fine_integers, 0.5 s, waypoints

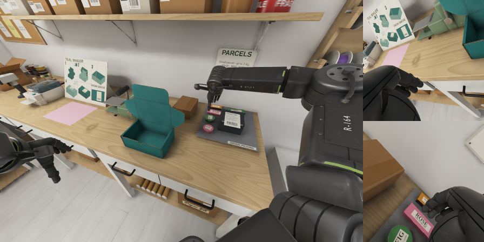R 569 -395 997, 0 1 -100, 77 -64 0, 68, tips 13 -1 104, 18 80 105, 3 80 105, -10 81 102, -24 81 89. L 436 197 1036, 0 0 -100, -100 0 0, 81, tips 13 10 103, 18 -89 104, 3 -90 105, -11 -90 102, -24 -88 86. Base. Head -24 40. Camera 131 -36 1346, 70 -31 -65, -41 -91 0
56878,-39548,99732,-28420,-13287,-42,6850,1261,-104,10442,1765,8031,10486,339,7980,10523,-1044,8104,10224,-2365,8094,8944,43607,19689,103602,22208,-22203,-19,8060,1268,1034,10330,1773,-8905,10425,332,-8955,10524,-1055,-9011,10210,-2367,-8788,8574,0,0,0,-4201,7001

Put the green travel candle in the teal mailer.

57293,-41842,97854,-28919,-12206,-37,6886,1276,-139,10438,1761,8049,10483,340,7997,10524,-1048,8088,10226,-2366,8129,8925,43607,19708,103605,22215,-22204,-5,8060,1268,1034,10330,1773,-8905,10425,332,-8955,10524,-1055,-9011,10210,-2367,-8788,8574,4,-1,4,-4176,6999
